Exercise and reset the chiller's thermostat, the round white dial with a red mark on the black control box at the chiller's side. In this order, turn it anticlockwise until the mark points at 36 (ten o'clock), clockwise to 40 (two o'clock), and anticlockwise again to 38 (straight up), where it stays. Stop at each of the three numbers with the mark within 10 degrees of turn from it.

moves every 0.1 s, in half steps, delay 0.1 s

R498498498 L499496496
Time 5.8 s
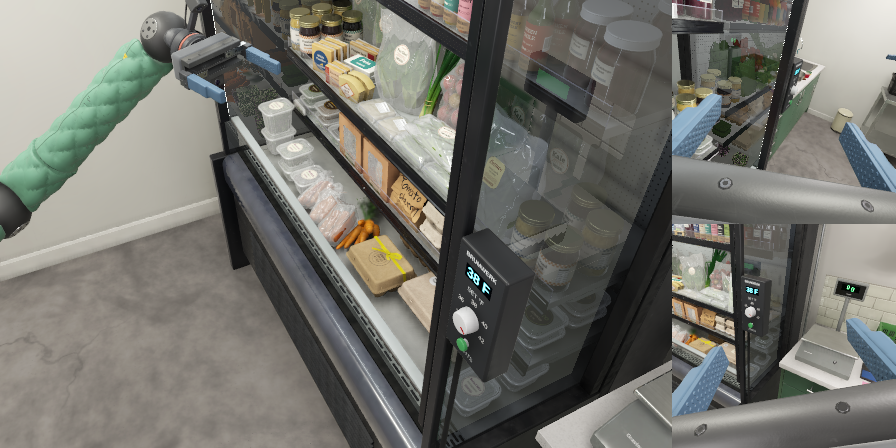C542 R499616278559507580577467446110e439710160 L463614464575507434434500425110e325687475

L499496494496500499500
L502498486492498497500
L507502475485496494500
L513504461475494493500
L517510450467492492500
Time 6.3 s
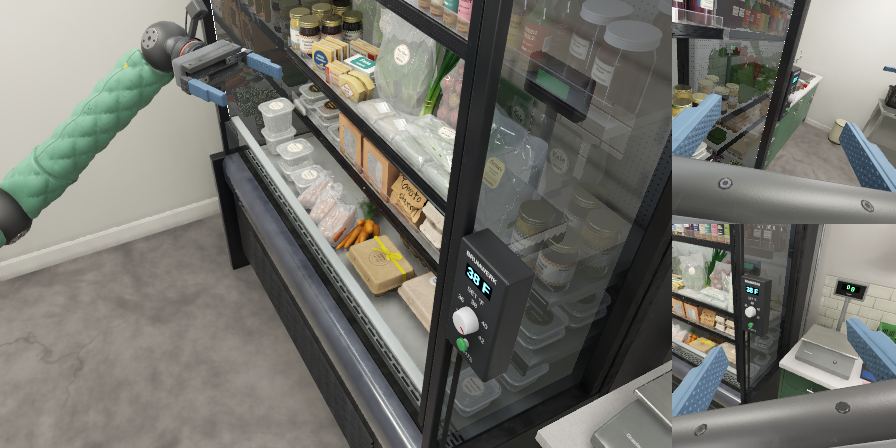C542 R499616278559507580577467446110e439710160 L465614460576500435435496424110e325690474

L520512442463492491500
L524512439461494491500
L529516433461494491500
L536522424461494493500
L541524419460496495500
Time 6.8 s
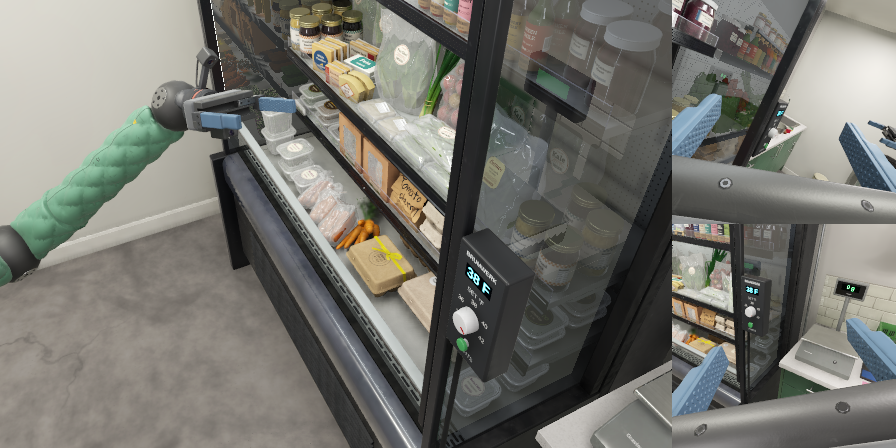C542 R499616278559507580577467446110e439710160 L472619445579473446439474425110e327707465

L544528413464498499500
L547532407465498503500
L547534403471496508500
L547536401474496513500
L539528420482498512500
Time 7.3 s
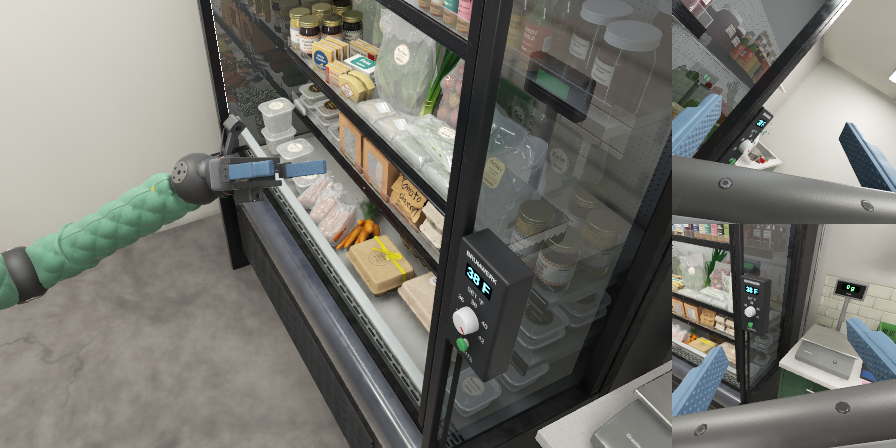C542 R499616278559507580577467446110e439710160 L485628421582460459443451434110e333716458

L526520443488498511500
L515512460495498509500
L510508467495498507500
L512512469495498507500
L514512470495498507500
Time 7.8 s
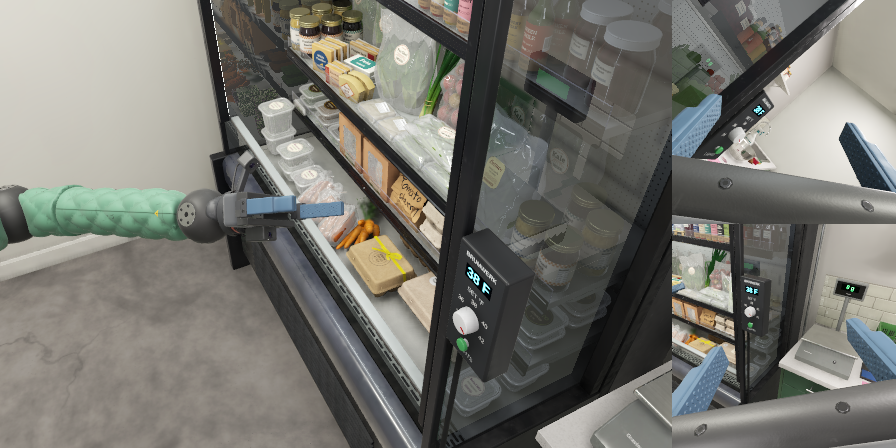C542 R499616278559507580577467446110e439710160 L491633408586463464448440439110e332688474

L517512462494496511500e534434515
L523518449494494515500e545438510
L526522441494494515500e556452501
L529528431492490517500e570470491
L537532422489486523500e587478481
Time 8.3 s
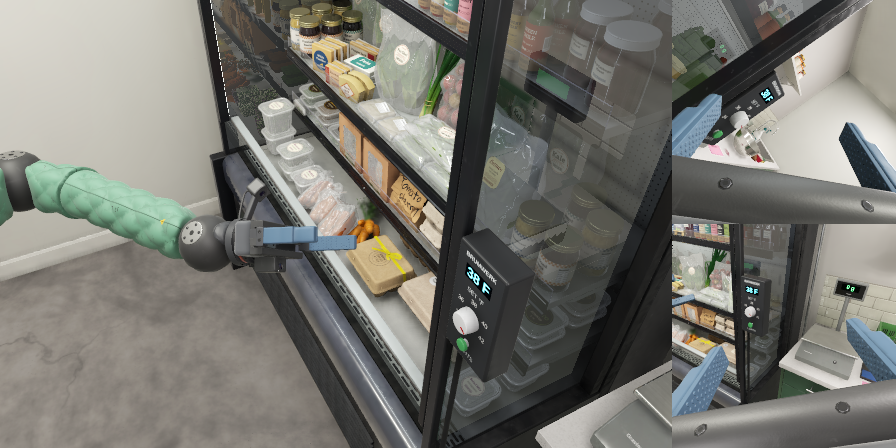C542 R499616278559507580577467446110e439710160 L498639396591470470458431441110e340671478

L546536411488480527460e609474472
L550540412488474527460e622478460
L553538418489470525460e628490448
L553534432489468523465e623504440
L557526449489466519500
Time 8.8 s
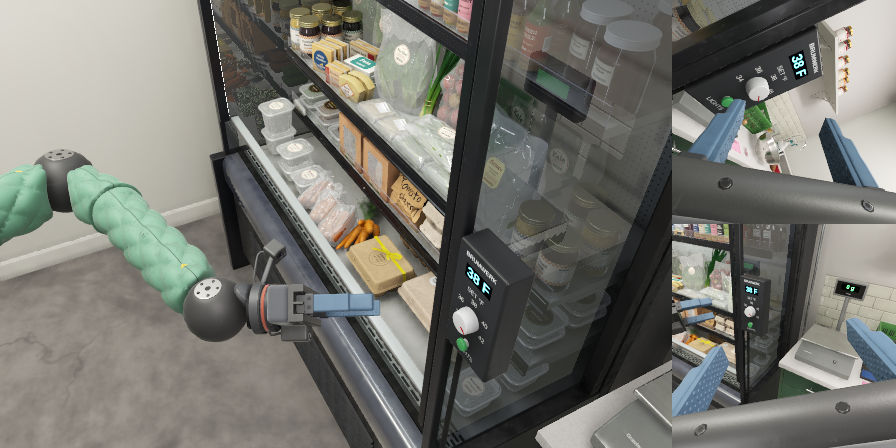C542 R499616277559507580577467446110e439710160 L509648376599487491484420443070e366665470

L559520467490464513500
L559516484491462509500
L557512497491460505500
L551506509494460501500
L540500517496466499500
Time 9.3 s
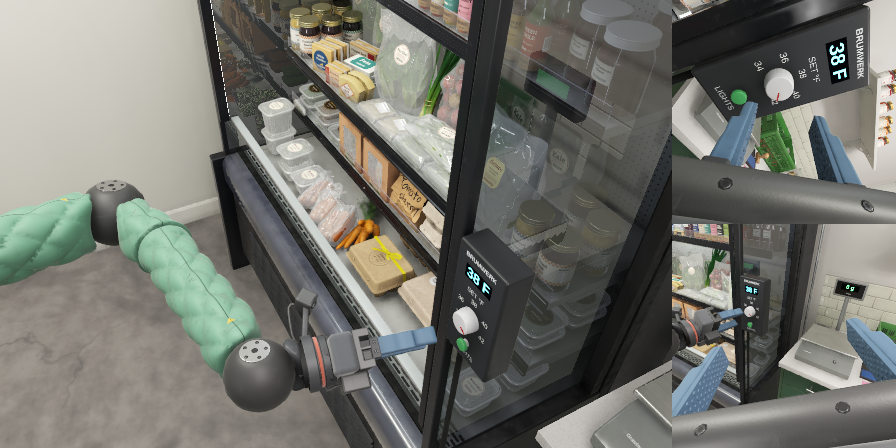C542 R499616277559507580577467446110e439710160 L526654368597499524512414450049e394670452

L530498520496474499500
L516496516498482500500
L507496511e519500480
L501496504500496498500e512498489
hold
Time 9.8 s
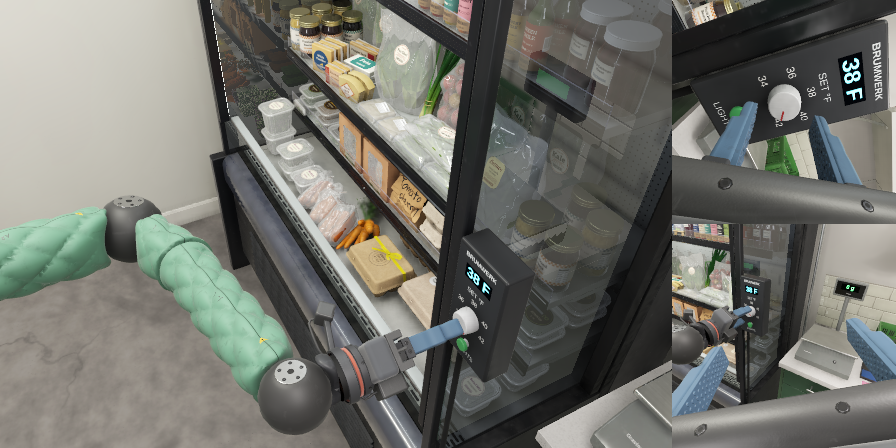C542 R499616277559507580577467446110e439710160 L534655371590500543522413455049e403671443

hold
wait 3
L496494503
L495492505
hold
L496496501
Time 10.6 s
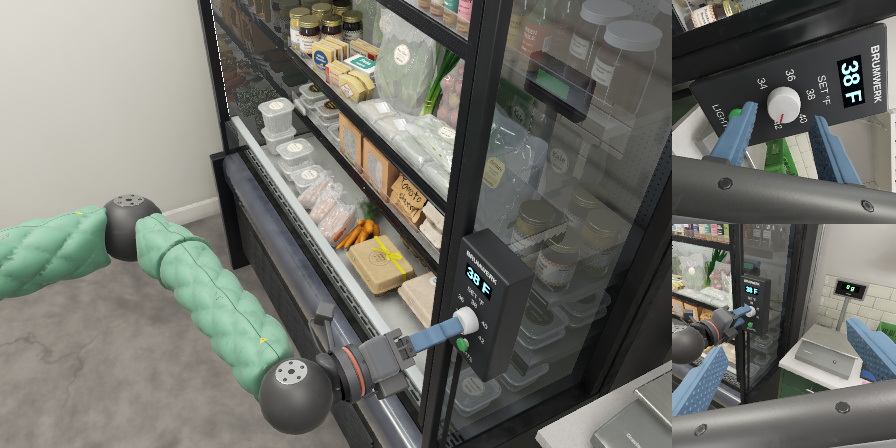C542 R499616277559507580577467446110e439710160 L534655372590500544522413455049e403671443

hold
hold
L507498505498500500500
L517498510
L522498513
L522496513
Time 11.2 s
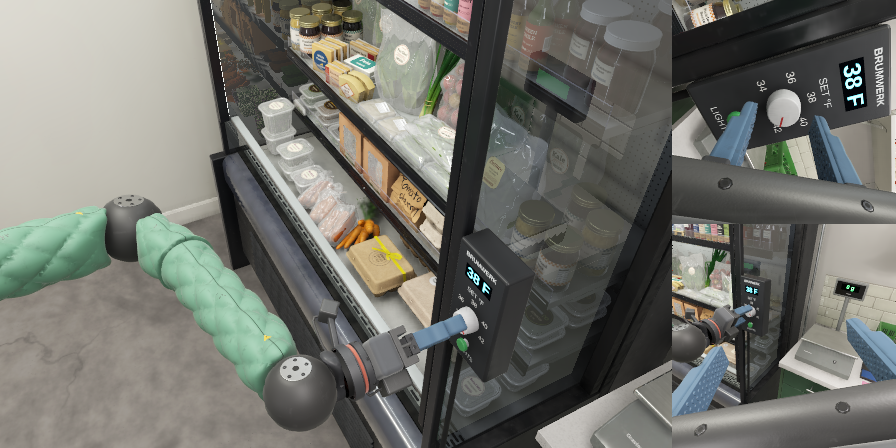C542 R499616277559507580577467446110e439710160 L535655373590500544522413456049e404671443

L519496511
L511496508
hold
hold
L496498501500500500470
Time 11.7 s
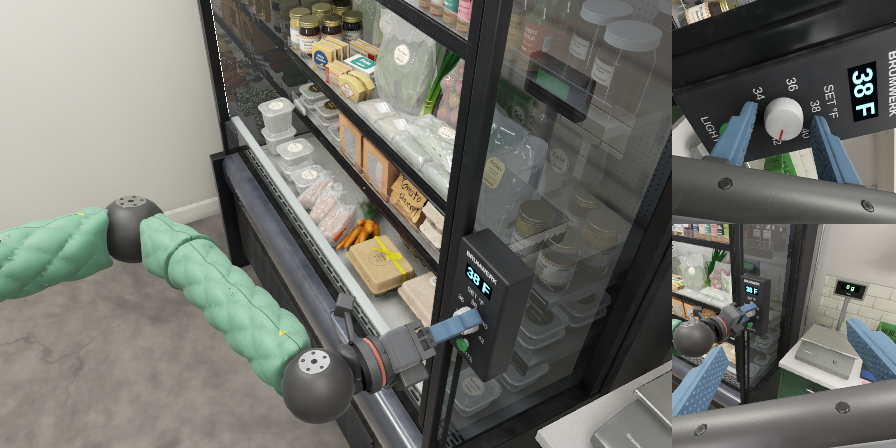C542 R499616277559507580577467446110e439710160 L540655375590500544522413456049e405671442

hold
hold
L498496502
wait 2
L498496502496500499500
L498496502483500492500
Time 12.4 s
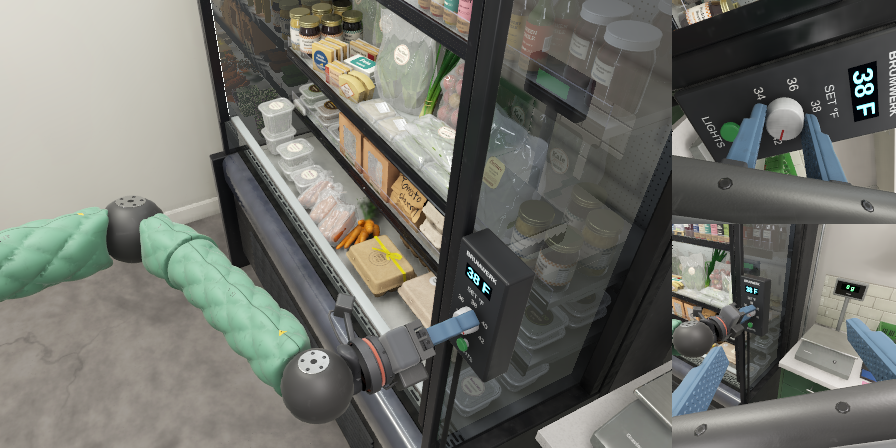C542 R499616277559507580577467446110e439710160 L540655375590500544522413456033e405671442

L498496502466500483500
L498496502441500472500e497562475
L498496502420500461500
L498496502411500458500
L498496502407500455500e496600443
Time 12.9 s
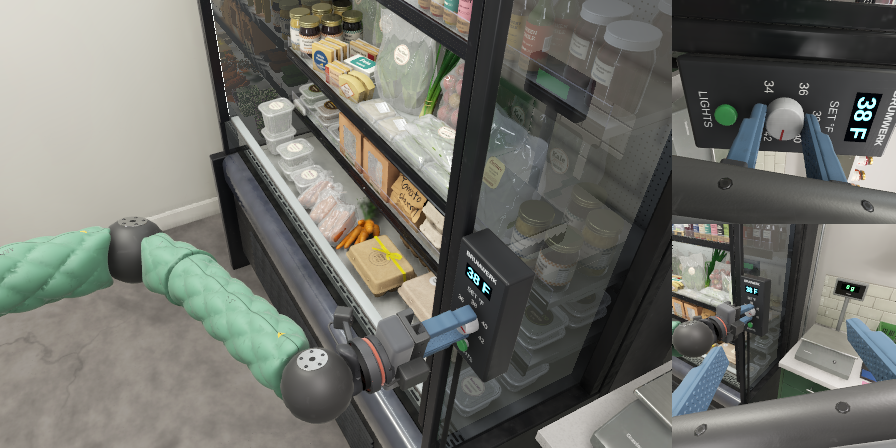C542 R499616277559507580577467446110e439710160 L540655375590500543504400493033e403683438

L498498502409500458500
L498498502409500458500
L498498500409500458500e494592421
L498498500409500458500
L498498500409500458500e496584407
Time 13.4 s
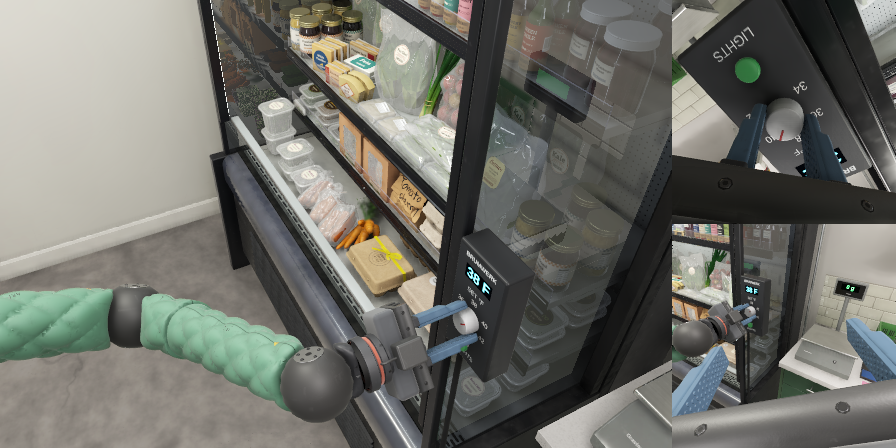C542 R499616277559507580577467446110e439710160 L540655375590500543467435568033e401709422

L498498500409500458500
L498498500407500457500e497576387
L498498500409500458500
L498498500409500458500e499560373
L498498498409500458500
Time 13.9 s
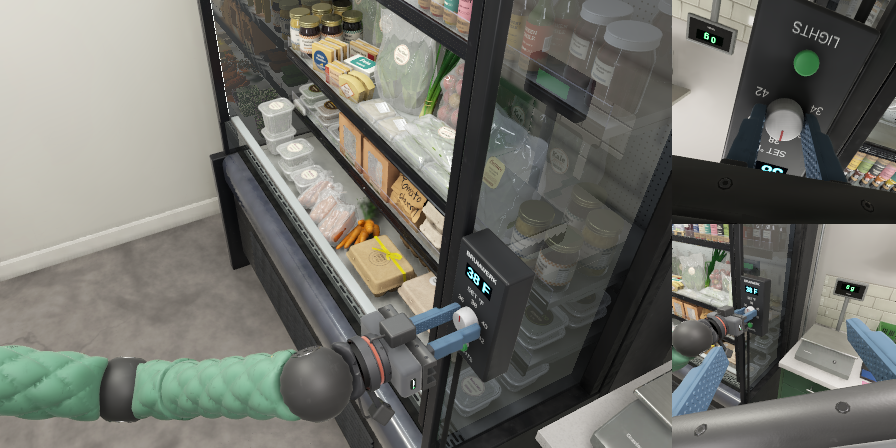C542 R499616277559507580577467446110e439710160 L540655375590500543458520589033e399729395

L498498498416500461500e501538373
L498498498426500466500
L498498498445500476500
L498498500464500485500e506504438
L498498500481500493500
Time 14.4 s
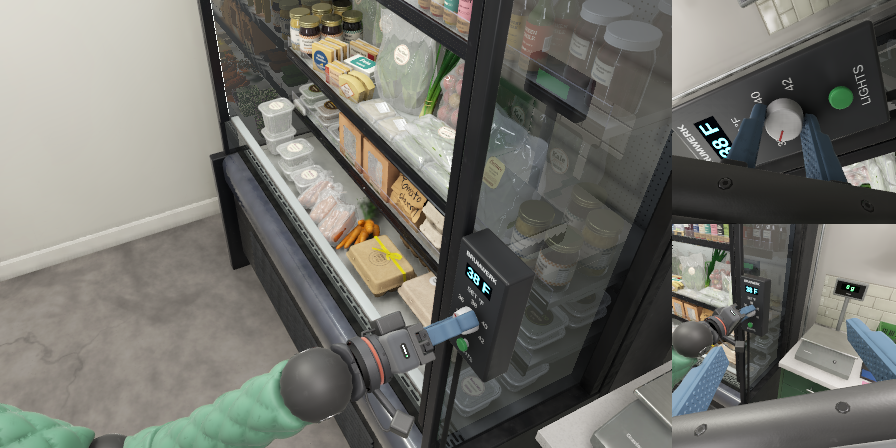C542 R499616277559507580577467446110e439710161 L540655375590499543476582551033e398740365

hold
hold
L500498498
hold
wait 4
L500498498517500510500
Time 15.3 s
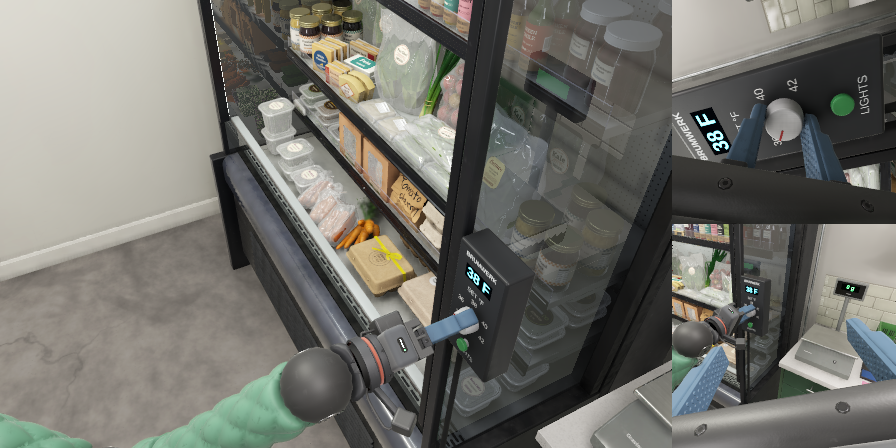C542 R499616277559507580577467446110e439710161 L540655375590499543480587544033e398740361

L500498498536500519500e508486560
L500498498563500531500
L500498498583500541500e509460626
L500498498593500545500
L500498498595500547500e513436633
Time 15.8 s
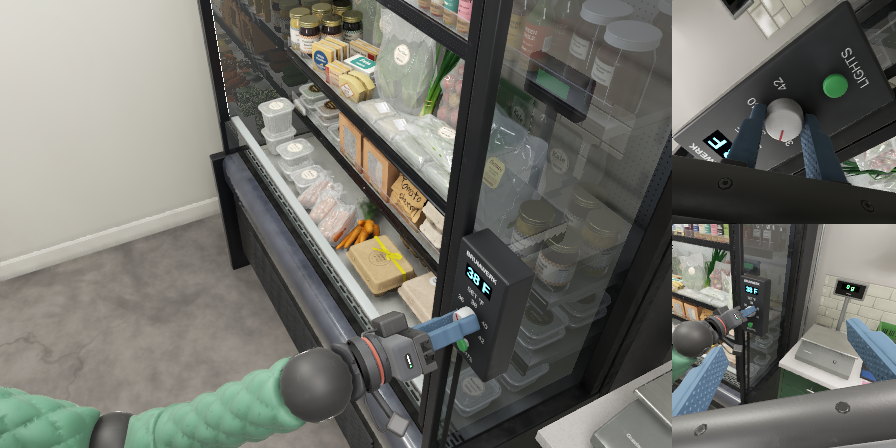C542 R499616277559507580577467446110e439710161 L540655375590499544465557574033e398736380

L500498498595500545500
L500498498597500547500e512420621
L500498498595500545500
L500498498597502547500e513408599
L500498500589502544500
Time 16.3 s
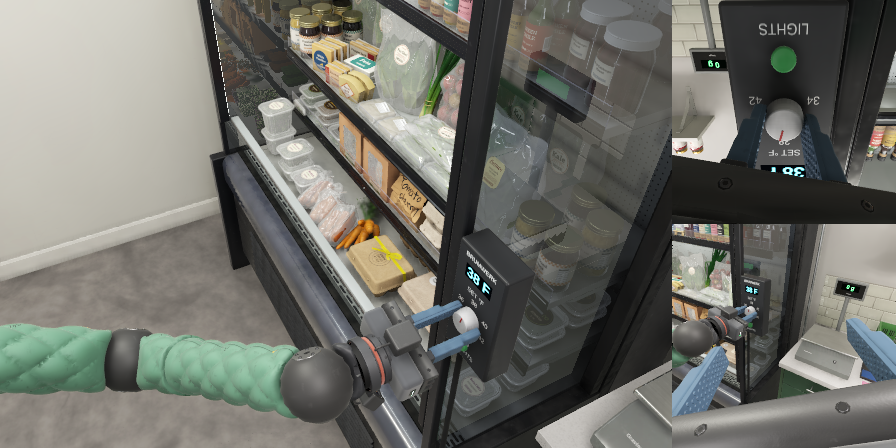C542 R499616277559507580577467446110e439710160 L540655375590500544458468585033e400718412

L500498500580502539500e511418568
L500498500561502528500
L500498500540502519500
L500498500519502511500
L500498500507500505500
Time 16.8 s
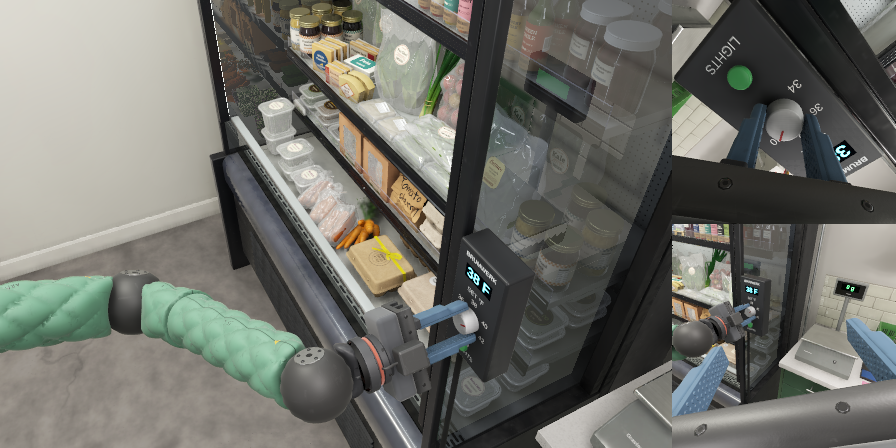C542 R499616277559507580577467446110e439710160 L540655375590500544476416548033e402701428

hold
hold
hold
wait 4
L500498500489502494500
L500498500474502486500e501526478
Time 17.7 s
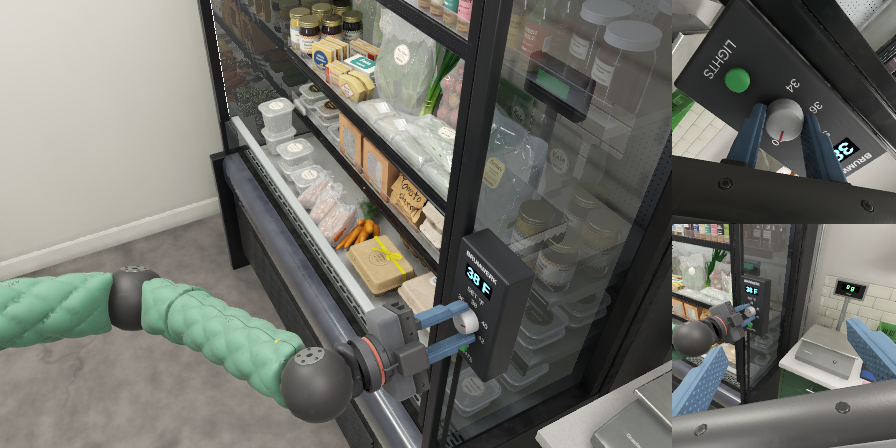C542 R499616277559507580577467446110e439710160 L540655375590500544478414546033e402700428

L500498500453500478500
L500498500436500469500e498562441
L500498500430500466500
L500498500428500466500
L500498500434500469500e500562425
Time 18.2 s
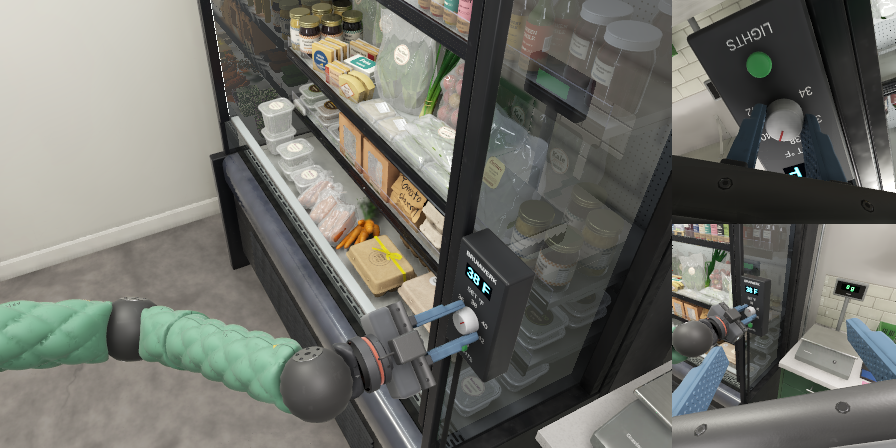C542 R499616277559507580577467446110e439710160 L540655375590500543464443574033e400713417

L500498500439500472500
L500498500455500478500
L500498500472500486500
L500498500487500494500
hold
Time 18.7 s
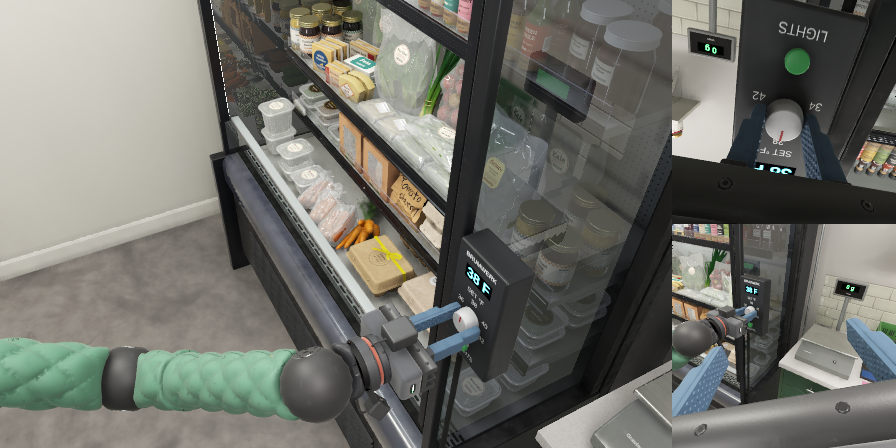C542 R499616277559507580577467446110e439710160 L540655375590500543457498590033e399726402

hold
L500498500500500500516
hold
hold
hold
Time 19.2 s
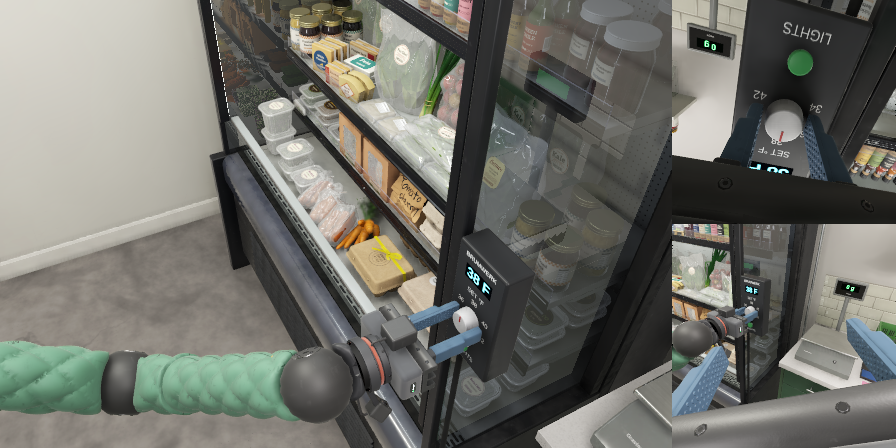C542 R499616277559507580577467446110e439710160 L540655375590500543457501590049e399726401

L494494499e504494503
L481494493e497498504
L464496485
L441498474
L422496465500500500540e475528493
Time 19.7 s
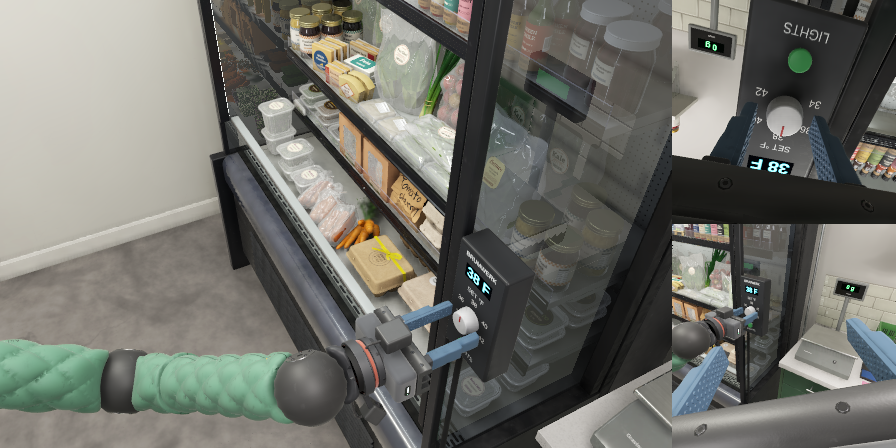C542 R499616277559507580577467446110e439710160 L537655373590500543457501590049e398727402

L414496460500500500540e474528495
L416498463500500500540e475526493
L435498471500500500540
L458496482500500500533
L481496493
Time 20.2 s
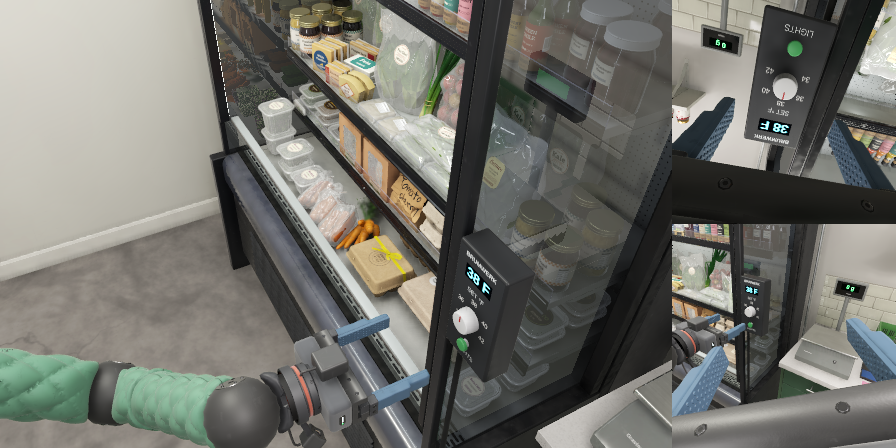C542 R499616277559507580577467446110e439710160 L517655364590500543457501590091e391734401

hold
hold
hold
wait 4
L498498500
hold
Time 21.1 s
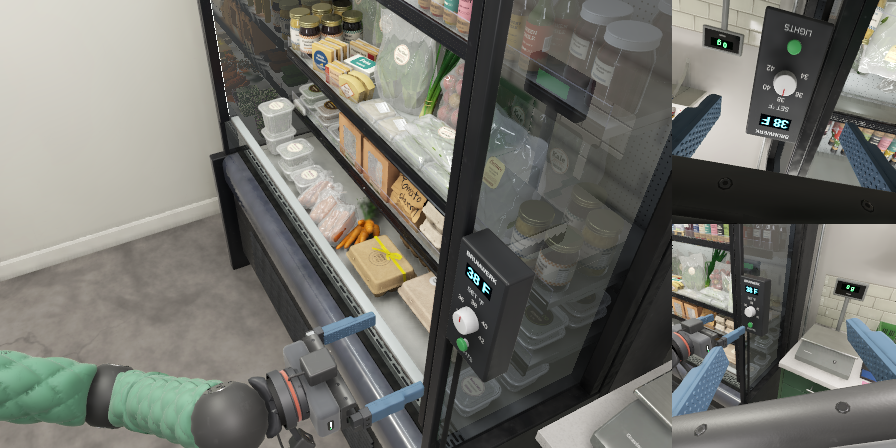C542 R499616277559507580577467446110e439710160 L515655363590500543457501590110e390735400

hold
hold
hold
hold
hold
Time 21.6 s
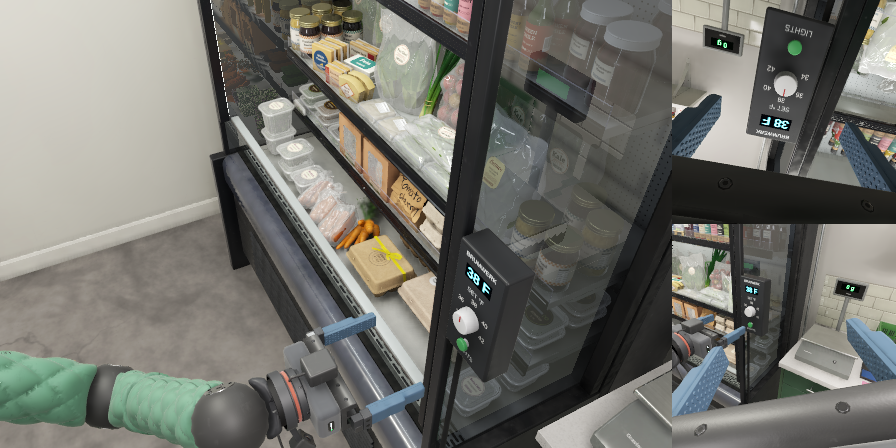C542 R499616277559507580577467446110e439710160 L515655363590500543457501590110e390735400

hold
hold
hold
hold
hold
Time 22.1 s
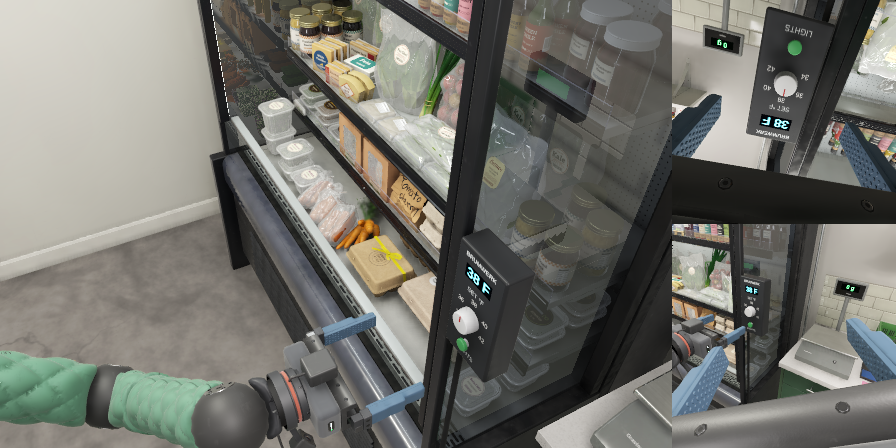C542 R499616277559507580577467446110e439710160 L515655363590500543457501590110e390735400

done
